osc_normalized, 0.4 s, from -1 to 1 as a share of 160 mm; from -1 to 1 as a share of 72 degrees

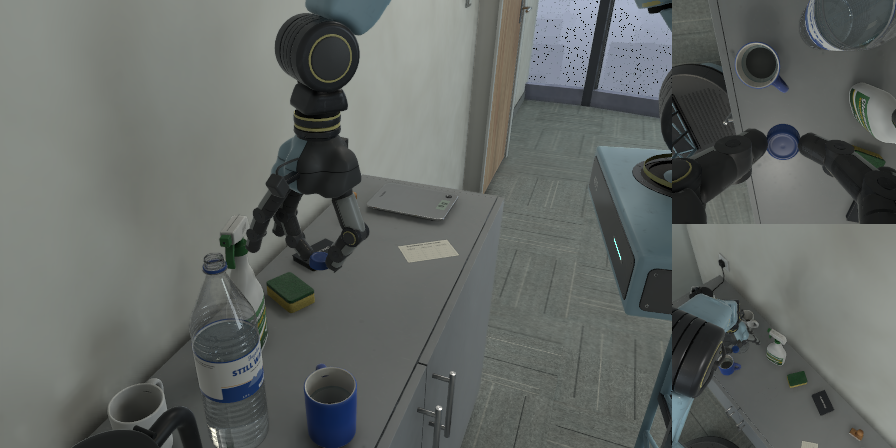R 563 162 291, 3 1 -100, 95 -32 2, 25, tips 0 -26 175, 30 97 176, 0 22 177, -30 96 176. Camera 352 817 706, 24 -85 -48, -97 -26 -3

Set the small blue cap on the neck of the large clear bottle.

[0.231, 0.235, 0.397, -0.007, 0.004, 0.546, 0.86, 0.000, 0.000, 0.000, 0.000, 0.000, 0.000, 0.000, 0.000, 0.000, 0.000, 0.000, 0.000]
